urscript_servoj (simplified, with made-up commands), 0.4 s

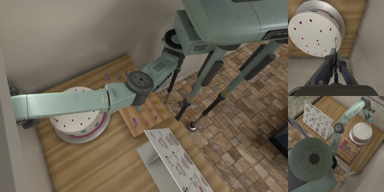R joints -54 110 79 41 61 106 70, 809 253 1076, 16 -37 -92, 92 38 0, 1. Torso joints 610. Base. Camera 473 509 1591, -8 -46 -88, -99 16 1
servoj([-0.9424, 1.9269, 1.3727, 0.7114, 1.0581, 1.8449, 1.2141])
rq_move(253)
set_torso([0.610])
set_base([0.000, 0.000, 0.0000])

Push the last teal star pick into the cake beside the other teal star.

servoj([-0.9631, 1.9094, 1.3718, 0.7538, 1.0594, 1.8226, 1.2027])
rq_move(255)
